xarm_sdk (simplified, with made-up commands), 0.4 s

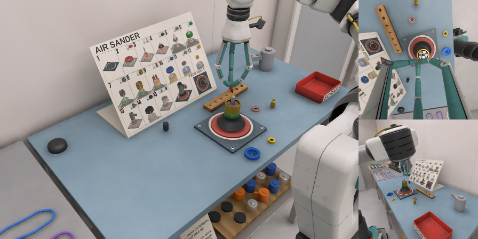R 464 -174 170, 1 0 -100, -72 69 -1, 1, tips 0 -8 199, 6 3 199, -5 2 199. Base. Camera -90 494 705, 60 -51 -62, -65 -76 -1
arm.set_servo_cartesian([463.5, -174.2, 169.6, -179.6, 0.2, -133.8])
arm.set_gripper_position(3)
arm.move_thumb(0.0, -7.8, 198.7)
arm.move_index(5.8, 3.4, 199.2)
arm.move_middle(-5.0, 2.2, 199.1)
base.move(0.0, 0.0, 0.0)

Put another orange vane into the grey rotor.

arm.set_servo_cartesian([444.8, -154.7, 149.6, -180.2, 0.1, -152.2])
arm.set_gripper_position(0)
arm.move_thumb(0.0, -4.9, 197.5)
arm.move_index(1.4, 1.1, 197.0)
arm.move_middle(0.2, 0.1, 197.2)
